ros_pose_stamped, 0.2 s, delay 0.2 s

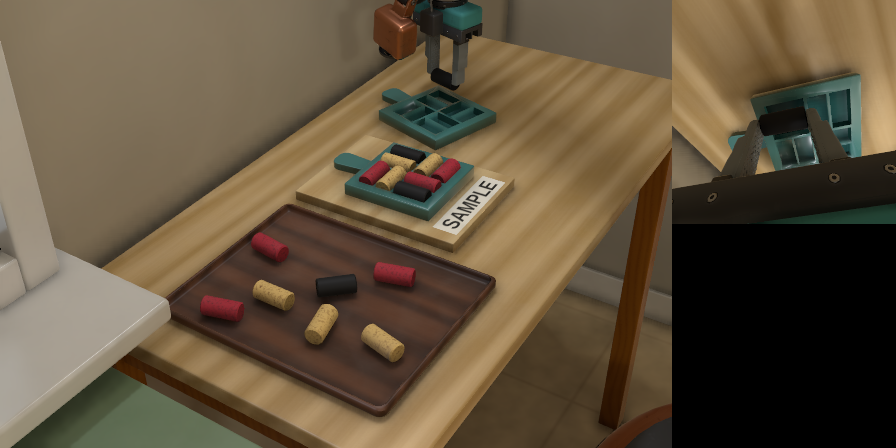R 576 -472 65, 0 0 -100, -81 59 0, 48. Camera 350 905 729, 24 -79 -57, -96 -27 -4
pose: {position: {x: 0.5761, y: -0.4716, z: 0.0653}, orientation: {x: 0.454, y: -0.891, z: 0.000, w: 0.002}}
gripper: {position: 0.0482}

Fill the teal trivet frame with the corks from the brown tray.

pose: {position: {x: 0.5772, y: -0.4688, z: 0.0435}, orientation: {x: 0.454, y: -0.891, z: 0.000, w: 0.002}}
gripper: {position: 0.0436}
